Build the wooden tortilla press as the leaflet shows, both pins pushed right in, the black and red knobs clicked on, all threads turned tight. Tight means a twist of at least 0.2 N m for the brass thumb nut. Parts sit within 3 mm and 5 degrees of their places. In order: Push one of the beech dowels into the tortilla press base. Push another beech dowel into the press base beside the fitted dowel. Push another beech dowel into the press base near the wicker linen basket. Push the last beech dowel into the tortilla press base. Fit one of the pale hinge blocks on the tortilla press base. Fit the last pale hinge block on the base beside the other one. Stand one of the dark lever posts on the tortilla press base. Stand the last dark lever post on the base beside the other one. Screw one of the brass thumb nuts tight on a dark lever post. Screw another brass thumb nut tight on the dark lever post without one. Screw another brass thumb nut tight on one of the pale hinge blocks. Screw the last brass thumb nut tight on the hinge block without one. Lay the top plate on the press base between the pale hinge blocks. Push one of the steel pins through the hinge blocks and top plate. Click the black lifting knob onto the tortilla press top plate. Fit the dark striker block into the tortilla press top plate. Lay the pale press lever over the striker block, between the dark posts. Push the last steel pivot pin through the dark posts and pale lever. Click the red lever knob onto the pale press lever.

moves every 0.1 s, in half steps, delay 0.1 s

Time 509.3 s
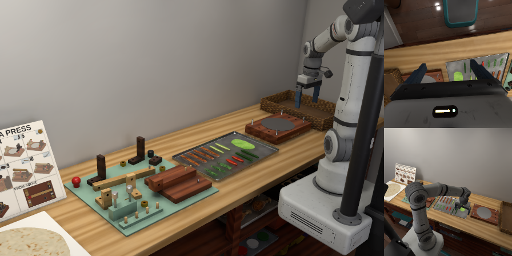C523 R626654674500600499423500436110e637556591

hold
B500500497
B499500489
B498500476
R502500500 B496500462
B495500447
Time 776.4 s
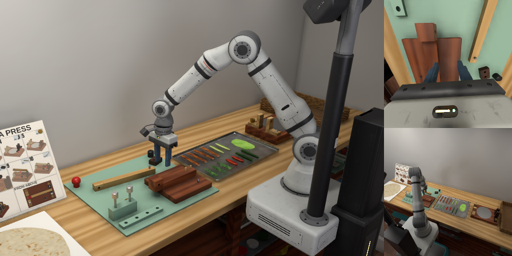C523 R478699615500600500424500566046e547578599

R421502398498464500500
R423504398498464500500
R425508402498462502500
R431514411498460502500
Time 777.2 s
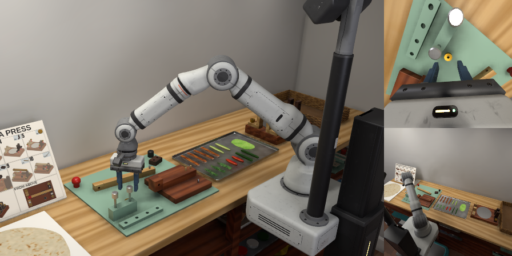C523 R452709580501600500401501511046e528596582

R500528502500488500500
R500512502500496500500
R500504500
hold
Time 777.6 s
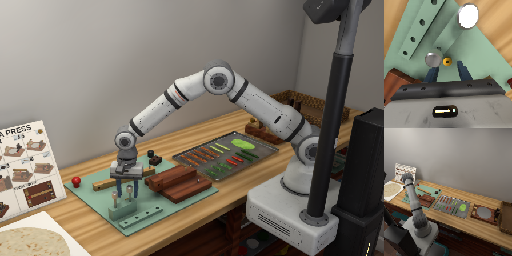C523 R452714580501600500400501503046e525599581

hold
R502510500
R502520500
R502526500
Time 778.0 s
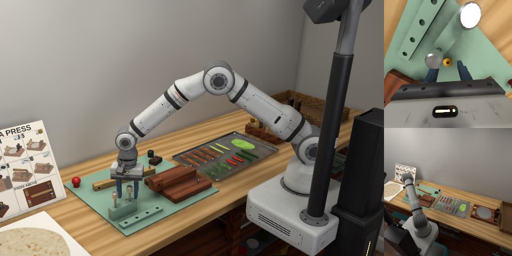C523 R452716580500600500400500503046e525600581

R502524500
R502516500
hold
hold
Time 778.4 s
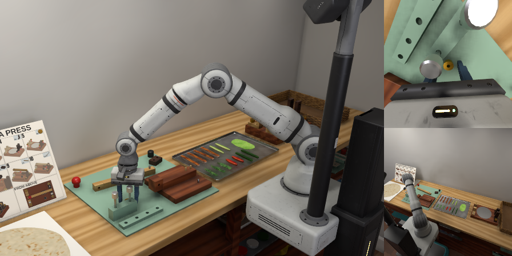C523 R452720580500600500400500503046e524602581

R500498500500498500460
R500498500500498500460
R500500500500500500460
hold
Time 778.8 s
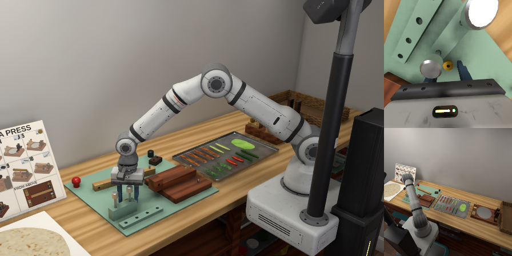C523 R452720580500600500400500502041e524602581

R500500500500500500463
hold
hold
hold
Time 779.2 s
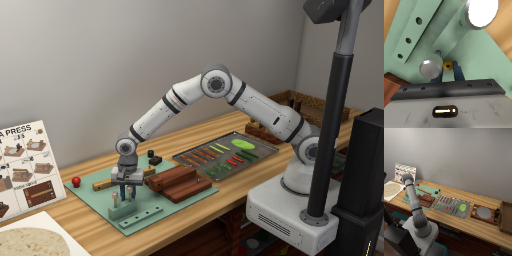C523 R452720580500600500400500503024e524602581

hold
hold
R500476500
R500448500
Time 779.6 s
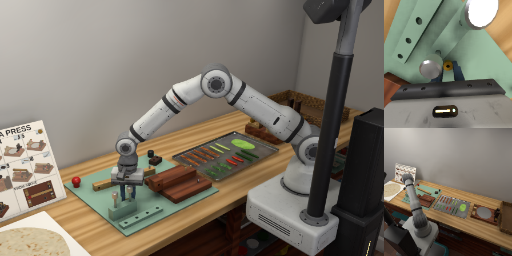C523 R452720580500600500400501503023e524602581

R504416502
R508398508500496500500
R527408525500486500500
R550432545500474500500
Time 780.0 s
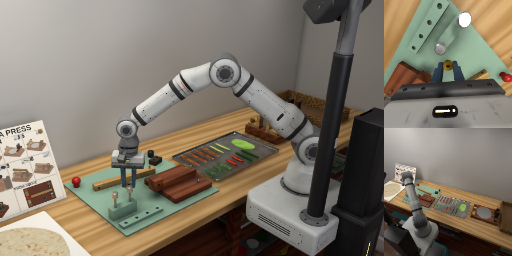C523 R453701581500600500400500500023e530593582

R574462566500464500500
R588482581500456498500
R595490587500452498500
R595490587502450500500
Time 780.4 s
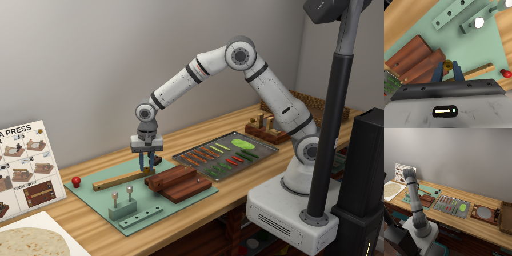C523 R470694597500600499404500471023e542581588

R597490587502450500500
R597492587502450498500
R595492589500450498500
R595490587500450498500
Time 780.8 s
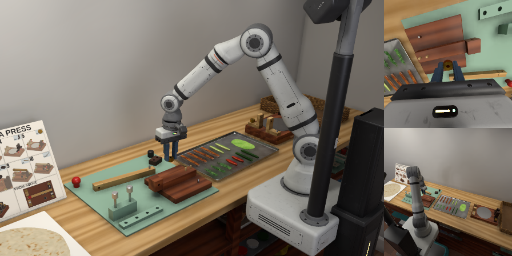C523 R491692615500600499421499438023e556572596

R597490587502450500500
R597490587502450500500
R595490589502450498500
R595492589502450498500
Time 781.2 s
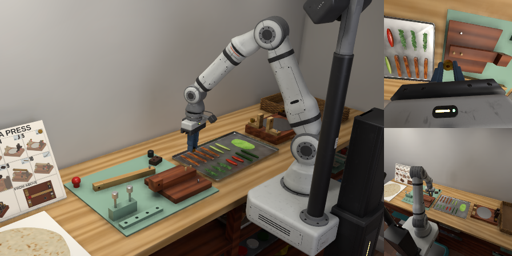C523 R511690634499600499449499414023e568566603

R595492589502450500500
R597494589502452500500
R597498589502452498500
R595502589502450498500
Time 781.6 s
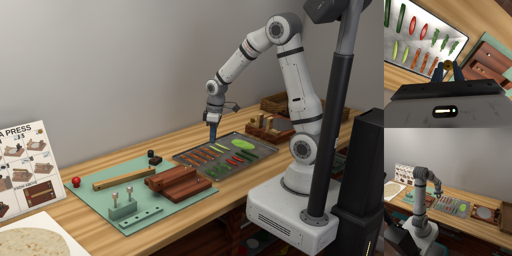C523 R532689653499600499484499401023e579564608

R595506591500450498500
R597508591500450498500
R597510591502450498500
R597510589502450500500
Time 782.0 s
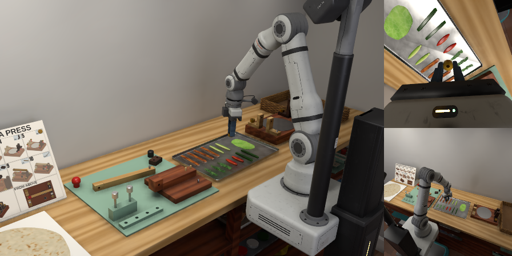C523 R553690672500600499521499402023e586565616

R597508589502450500500
R597508591502450498500
R595508591502450498500
R595510591502450498500
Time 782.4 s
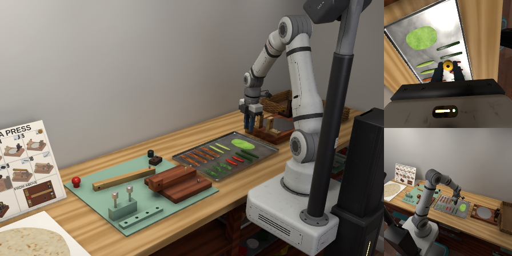C523 R573692691500600499556499417023e593568627

R597510591500450500500
R597508589500450500500
R597508589502452498500
R595510587502452498500
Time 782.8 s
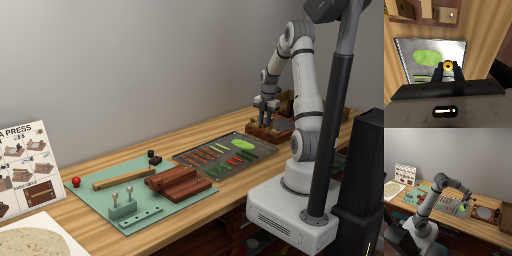C523 R594694710499600499582500443023e601574639

R584516578500456500500
R567524565500464500500
R540528540502478500500
R517528517
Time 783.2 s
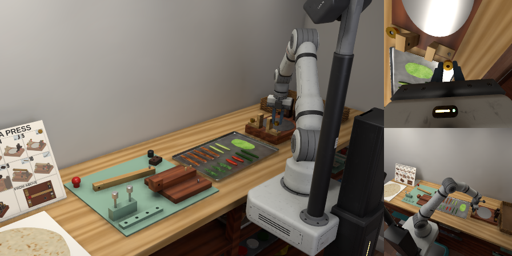C523 R610698725500600498595500469023e609583650

R504520506502498498500
R500512502
R500504500500500500500
hold
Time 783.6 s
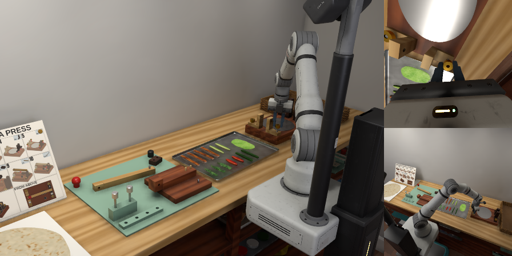C523 R611702727500600499596500471023e610586654

hold
hold
R498502500
R498504500
R500506500
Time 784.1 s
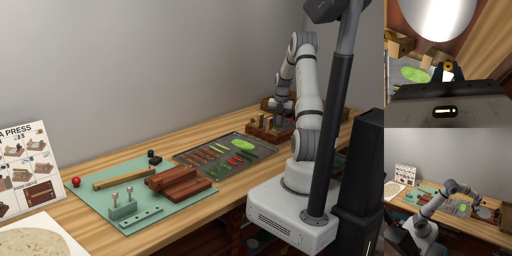C523 R611702727500600499596500471023e610586654

R500510500
R500510500
R500508500502500500500
R500506500
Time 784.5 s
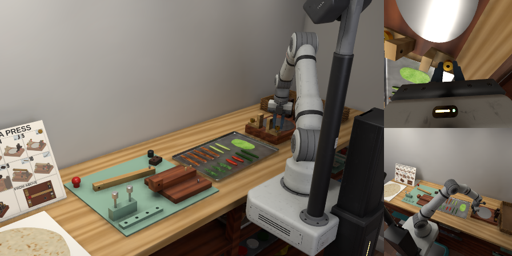C523 R611704727500600499596500471023e610587655

hold
hold
R500498500
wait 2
R500506500
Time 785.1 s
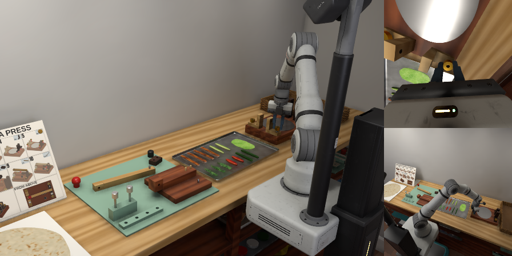C523 R611705727500600500596500471023e610587655

R500510500
R500508500
R500504500500508500500
R500504500500548500500
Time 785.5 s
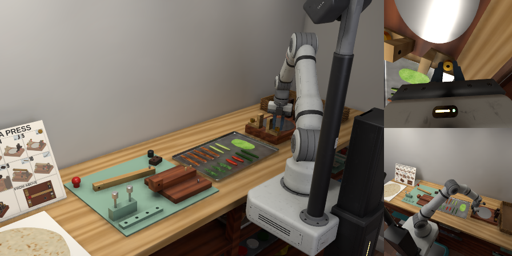C523 R611706727500600500596500471023e610587655

R500504500500594500500
R500504500500616502500
R500504500500618502500
R500504500500618502500
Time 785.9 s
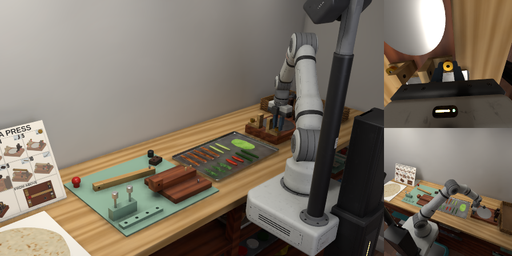C523 R611706727500600500556500417023e610587655

R500504500500620502500
R500504500500620502500
R500504500500620502500
R500504500500620500500
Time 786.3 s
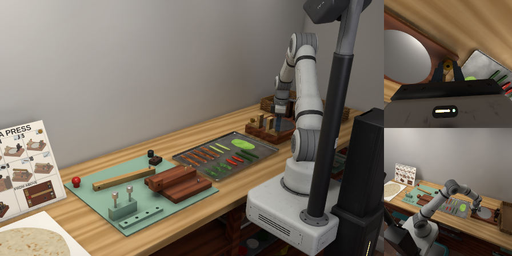C523 R611706727500600500472500404023e610587655

R500504500500620500500
R500504500500620502500
R500504500500620502500
R500504500500620502500
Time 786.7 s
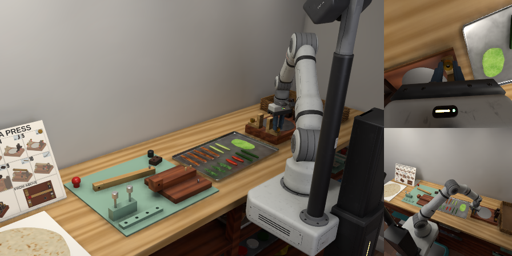C523 R611706727500600500408500461023e610587655

R500504500500620502500
R500504500500620502500
R500504500500620502500
R500504500500620502500
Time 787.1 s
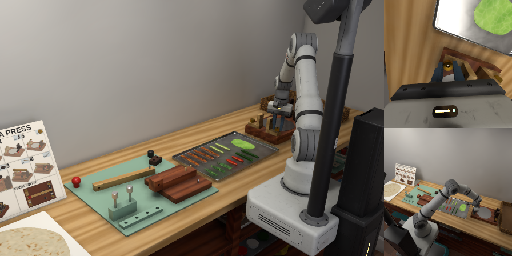C523 R611706727500600500412500547023e610587655

R500504500500620502500
R500504500500620502500
R500504500500620502500
R500504500500620502500
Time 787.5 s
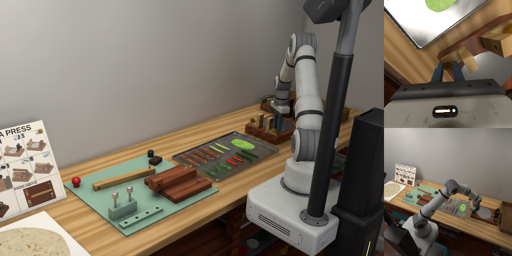C523 R611706727500600500481500598023e610587655

R500504500500620502500
R500504500500620500500
R500504500500620500500
R500504500500620500500
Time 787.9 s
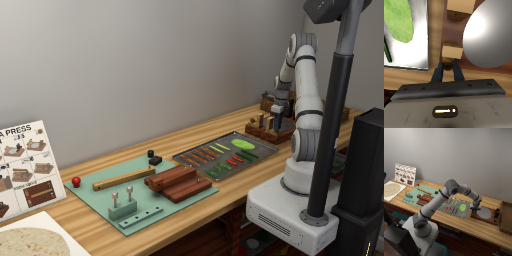C523 R611706727500600500564500577023e610588656

R500504500500612500500
R500504500500572500500
hold
hold
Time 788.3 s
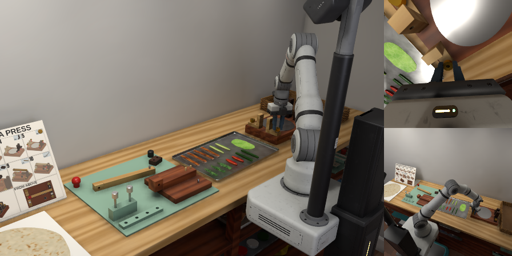C523 R611706727500600500597500523023e610588656

hold
R500502500500500500510
R500500500500494500500
R500500500500454500500
R500500500500412500500
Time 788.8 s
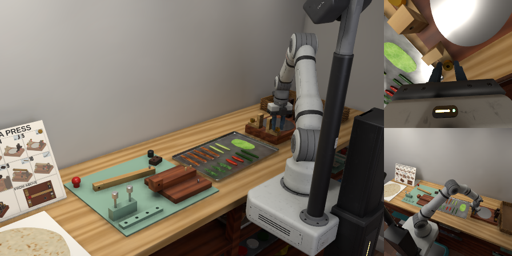C523 R611706727500600500596500528033e610588656

R500498498500392500500
R500500500500388500500
R500500500500386500500
R500500500500386500500
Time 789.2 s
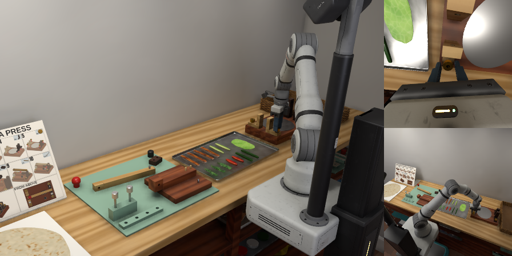C523 R611706727500600500546500589033e610588655

R500498500500388500500
R500498500500388500500
R500500500500386500500
R500500500500386500500
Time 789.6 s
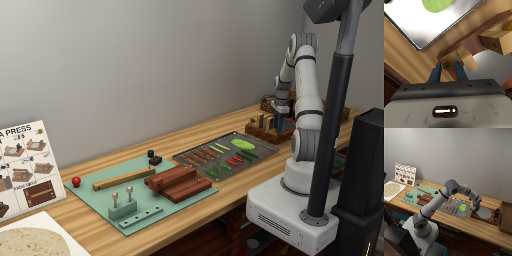C523 R611706727500600500464500593033e610587655

R500500500500388500500
R502500500500388500500
R502500500500388500500
R500500500500388500500
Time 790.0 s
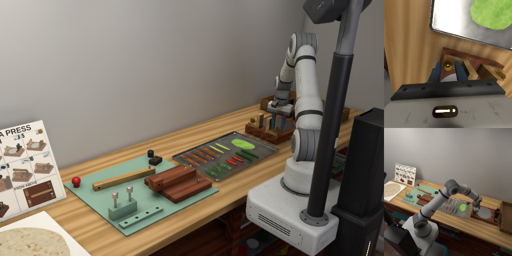C523 R611706727499600500406499535033e610588655

R500500498500386500500
R500500498500386498500
R500500500500388498500
R498498500500388500500
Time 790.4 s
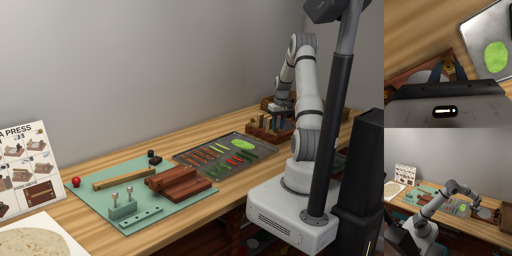C523 R611706727500600500412500453033e610588655

R500500500500386500500
R502500500500386500500
R500500500500388500500
R500500500500388500500
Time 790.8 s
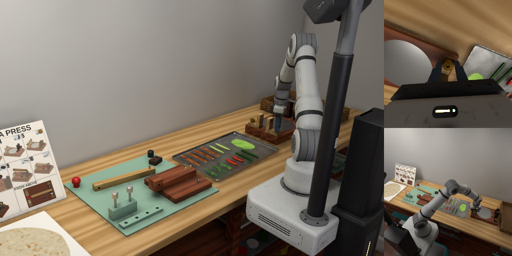C523 R611706727500600499477499403033e610588656

R500500500500388500500
R500498500502388500500
R500498500502386500500
R500500498500394500467
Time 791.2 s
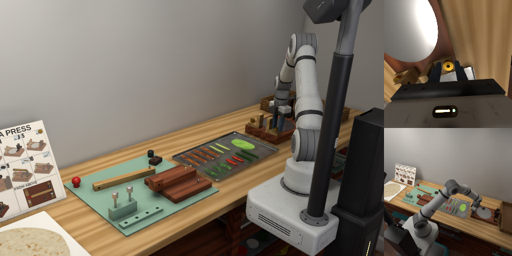C523 R611706727500600500557500418033e610588655

R500500500500434500500
hold
hold
R500500500500500500500
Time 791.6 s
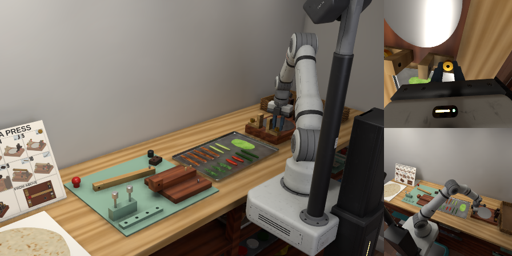C523 R611706727500600500585500447024e610588655

hold
R500500500500508500500
R500500500500548500500
R500500500500590500500
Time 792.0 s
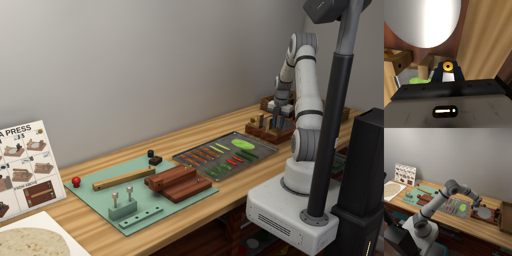C523 R611706727500600500581500441023e610588655

R500500500500608500500
R500500500500612500500
R500500500500612500500
R500500500500612500500
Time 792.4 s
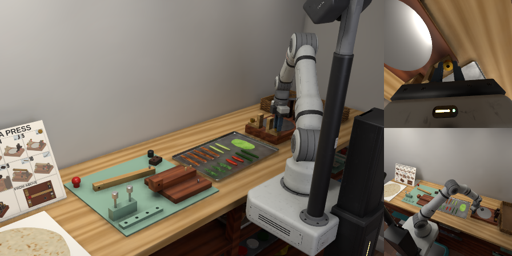C523 R611706727500600500514500401023e610588655

R500500500500614500500
R500500500500614502500
R500500500500612502500
R500500500500612500500
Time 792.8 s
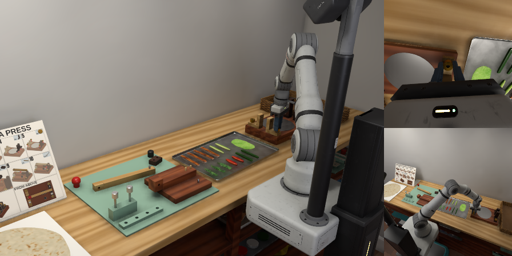C523 R611706727500600500435500424023e610588655

R500500500500614500500
R500500500500614502500
R500500500500612502500
R500500500500612502500
